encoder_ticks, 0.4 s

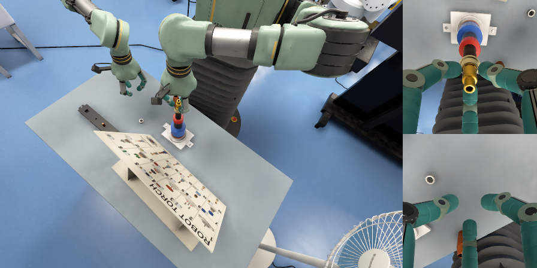R joints 90 57 -94 127 -126 105 29, 393 -258 129, 0 0 -100, -99 -13 0, 30, tips 0 -23 146, 20 12 147, -19 11 147. L joints 115 7 -105 95 -94 92 -16, 443 -38 243, 0 0 -100, 32 -95 0, 23, tips 0 19 146, 17 -10 146, -17 -10 147. Torso joints 320. Base. Camera 746 103 744, -43 -6 -90, -39 91 12
3074,2696,980,3490,618,3247,2378,30,0,-23,146,20,12,147,-19,11,147,3353,2126,858,3133,982,3100,1865,23,0,19,146,17,-10,146,-17,-10,147,320,0,0,2048

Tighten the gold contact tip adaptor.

3074,2696,981,3491,618,3247,2378,29,0,-23,146,19,11,147,-20,11,147,3344,2128,870,3137,963,3113,2544,23,0,19,146,17,-10,146,-16,-9,147,320,0,0,2048
